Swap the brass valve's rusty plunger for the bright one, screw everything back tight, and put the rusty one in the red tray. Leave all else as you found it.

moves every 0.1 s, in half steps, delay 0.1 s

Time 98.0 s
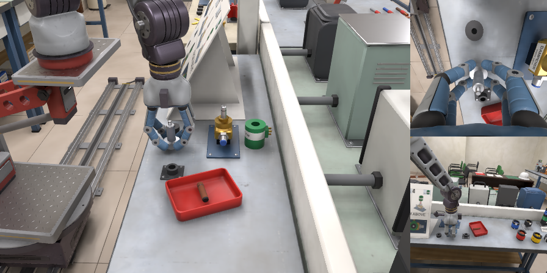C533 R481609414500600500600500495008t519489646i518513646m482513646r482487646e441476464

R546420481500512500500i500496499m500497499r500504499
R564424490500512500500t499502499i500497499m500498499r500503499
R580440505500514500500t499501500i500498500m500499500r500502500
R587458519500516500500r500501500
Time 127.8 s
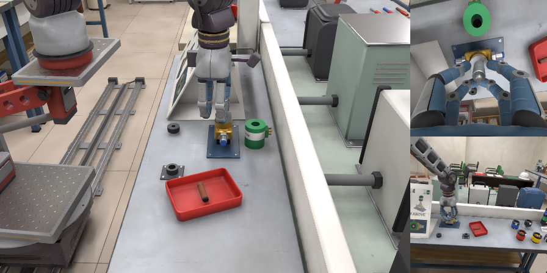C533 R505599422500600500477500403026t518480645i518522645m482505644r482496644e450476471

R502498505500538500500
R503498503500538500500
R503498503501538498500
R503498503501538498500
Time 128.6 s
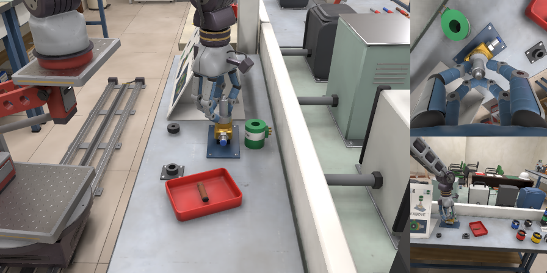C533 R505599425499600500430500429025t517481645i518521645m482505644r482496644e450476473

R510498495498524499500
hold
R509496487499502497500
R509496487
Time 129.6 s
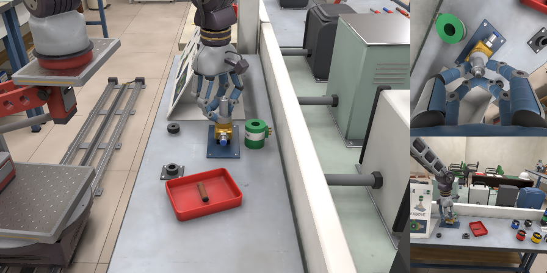C533 R505598426499600501420500440025t516480645i518521646m482505645r482495645e450476473

Rt500502499i500498499m500500499r500500499
Rt501501499i500500499m500501499r500499499
Rt501496499i500505499m500508500r500492500
Rt502490500i500511500m500516501r500484501
Rt502489501m500519502r500481502
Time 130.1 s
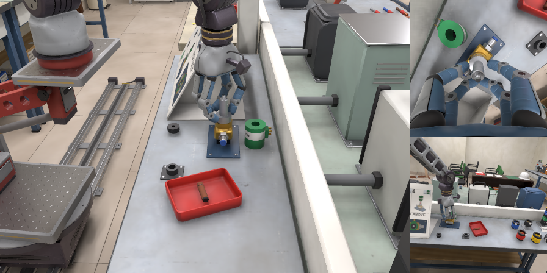C533 R506598425500600500420500440032t517476645i518524646m482509645r482492645e451476473

Rt501493501i500505500r500485501
Rt501499501i500500501r500491501
Rt500503500i500498500m500504500
Ri500497500
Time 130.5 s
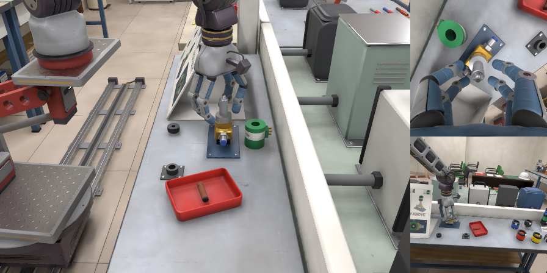C533 R506598425500600500420500440050t518467646i518532646m482526647r482473646e451476473

Rt500501500i500499500m500498500r500502500
Rt500503500i500496500m500495500r500505500
Rt500504500i500496500
Rt500504500i500496500m500495500r500505500
Rt500504500i500496500m500495500r500505500
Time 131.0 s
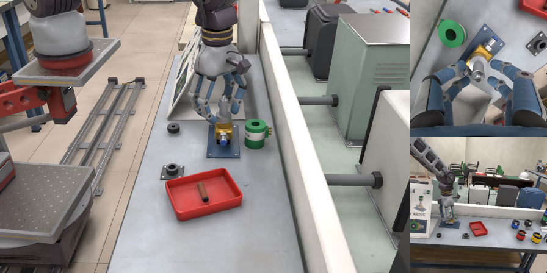C533 R506598425500600500420500440042t518471646i518528646m482524647r482476647e451476473

Rt500504500i500496500m500495500r500505500
Rt500504500i500496500m500495500r500505500
Rt500504500i500496500m500495500r500505500
Rt500504500i500496500m500495500r500505500
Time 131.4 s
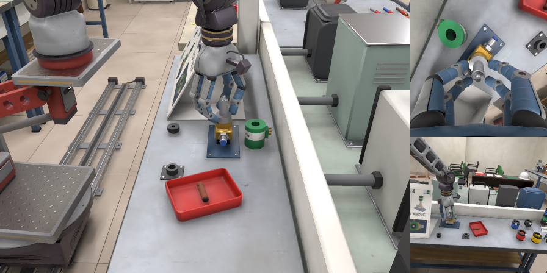C533 R506598425500600500420500440033t518476646i518524646m482519647r482481647e451476473

Rt500499500i500501500m500495500r500505500
Ri500501500m500495500r500505500
Rm500495500r500505500
Rm500495500r500505500
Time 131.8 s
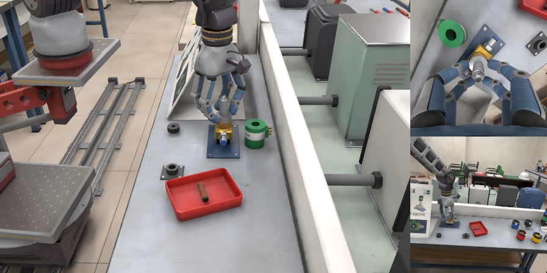C533 R506598425500600500420500440033t518476647i518524647m482513647r482486647e451476473

Rm500495500r500505500
Rm500495500r500505500
Rm500495500r500505500
Rt500516494i500476491m500478488r500522488
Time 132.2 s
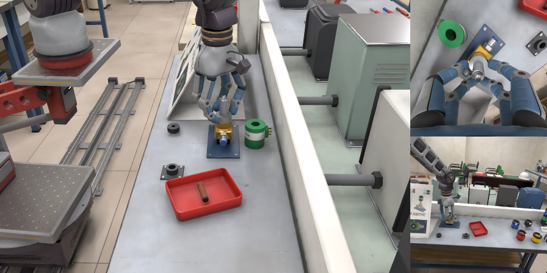C533 R506598425500600500420500440033t518475646i518524647m482508647r482492647e451476473

Rt500501500i500499500m500498499r500502499
Rt500504499i500494498m500492496r500508496
Rt500520492i500471487m500470481r500530481
Rt500535481i500452469m500454461r500546461
Rt500540475i500447460m500450450r500550450
R500500500500502500500t500539476r500549451
R502500501500514500500r500549451
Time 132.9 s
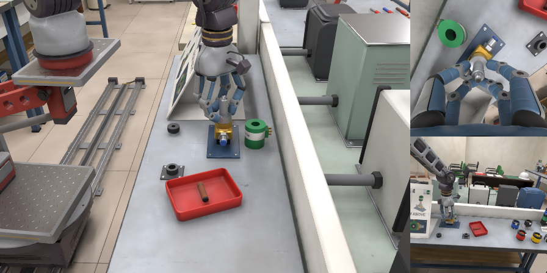C533 R506598425500600500420500440026t518479645i518521645m482504646r482496646e451476473

R503498503500526500500m500451451
R503498503500530500500
R503500503500532500500
R504500501500532500500
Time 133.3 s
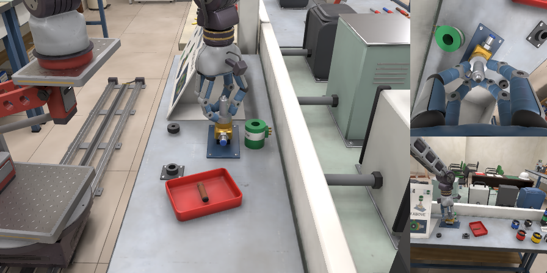C533 R507598425500600500411500454026t517479645i518521645m482504646r482496646e451476473

R507498498499530497500
R506498496499520497500
hold
hold
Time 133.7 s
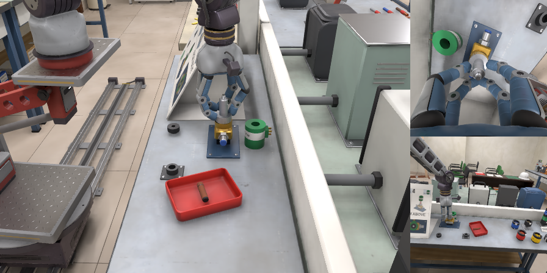C533 R507599426500600500405500469025t516480645i518521645m482504646r482496646e451476473

Rt502529485i499456474m500458466r500541466
Rt501511496i500483494m500483491r500517491
Rt500499500i500500501m500499500r500501500
Rm500501500r500499500
R501500496500502500500i500500499
Rt500500499i500500499m500500499r500500499
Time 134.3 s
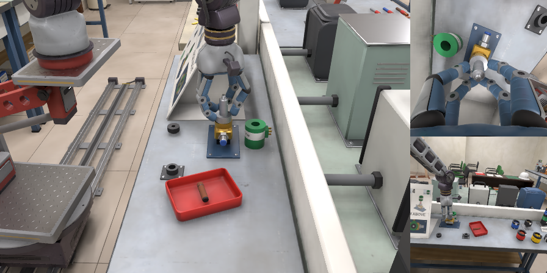C533 R508598426500600500405500470030t516477645i518523647m482507647r482493647e451476473

Rt500498499i500501499m500501499r500499499
Rt501493501i500506500m500507500r500493500
Rt501488501i500510500m500514500r500486500
Rt502491502m500517501r500483501
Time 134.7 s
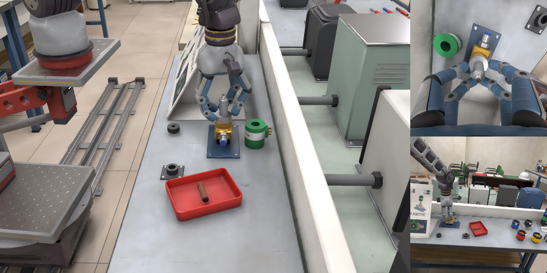C533 R508598426500600500404500471038t517473645i518527646m482510646r482490646e451476473

Rt501496501i500504501m500516501r500484501
Ri500500501
Rt500502501i500497501m500506500r500494500
Rt500502500
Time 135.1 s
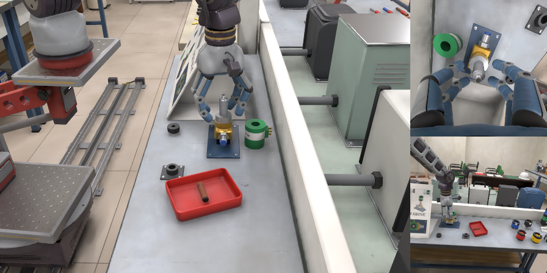C533 R508598426500600500404500471050t518467646i518533647m482527647r482473647e451476473

Rt500503500i500497500
Rt500503500
Rt500503500i500498500
R500496500t500499500i500502500m500503500r500497500
R500480500
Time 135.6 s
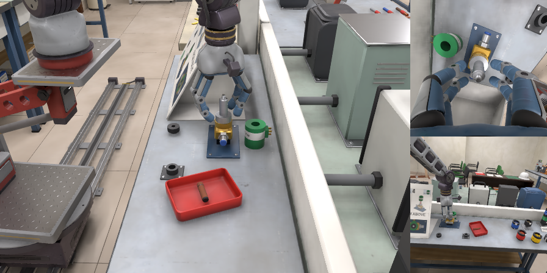C533 R508598426500600500404500470043t518471647i518529647m482529647r482471647e451476473

R500460500m500503500r500497500
R498440499
R500430500500496500500
R505434498500474500500
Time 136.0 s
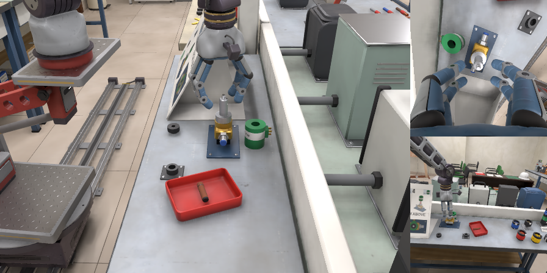C533 R508588426500600500405500470047t518469647i518531647m482532647r482468647e449473475

R515450495499448502500
R530470488499428502500
R546492481500416500500
R556524477500410500500
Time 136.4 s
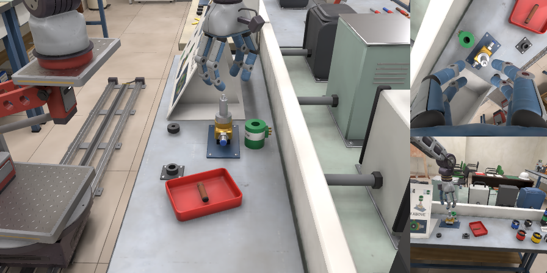C533 R513579424500600500426500433047t518468647i518532647m482532647r482468647e447471477

R558548477500412500500
R548566482500426500500
R533568487500442500500
R521554491498462499500
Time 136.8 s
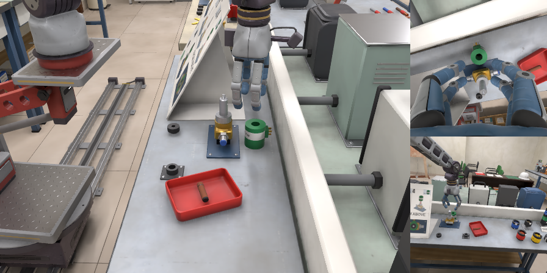C533 R523590419500600501477501403047t518468647i518532647m482532647r482468647e457482471

R510536495498478499500
R503520499500488500500
R503512499500494500500
hold
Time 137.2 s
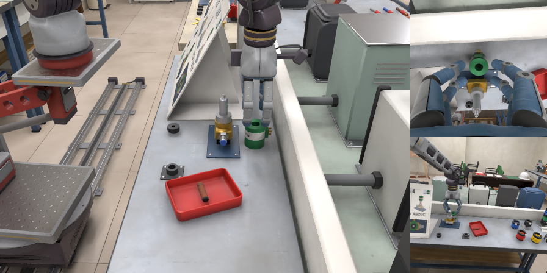C533 R526597418500600500493500400047t518468647i518532647m482532647r482468647e461487469

hold
hold
R500508500
R502516501
R502518501
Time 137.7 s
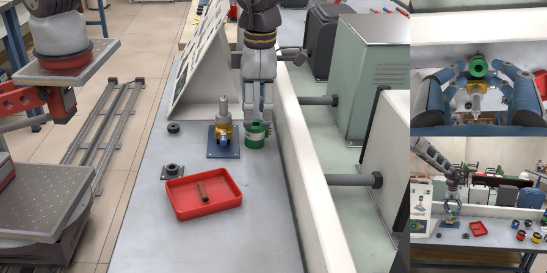C533 R526598418500600500493500400047t518468647i518532647m482532647r482468647e461488469

R500516500
R500520500
R500526500
R500524500
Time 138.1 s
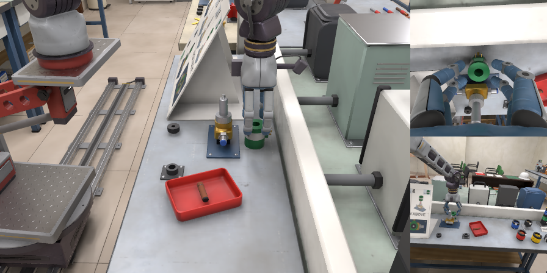C533 R526603418500600500493500400047t518468647i518532647m482532647r482468647e463490468

R500518500
R500508500
hold
Rt500502500i500498500m500498500r500502500
